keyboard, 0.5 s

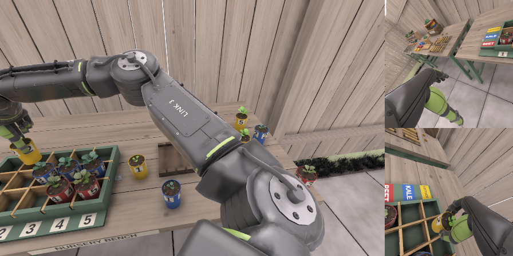R -496 343 363, -2 100 -1, -81 -1 59, 45, tips 17 17 125, 21 77 126, 4 76 126, -10 40 66, -22 39 60. L -537 248 -144, 0 100 1, 90 1 -44, 96, tips 15 12 123, 21 -106 124, 4 -106 125, -13 -107 122, -28 -104 102. Base. Head -59 38. Camera 1286, 0 61 79, 100 0 0

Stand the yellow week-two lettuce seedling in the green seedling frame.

R> f42 x15
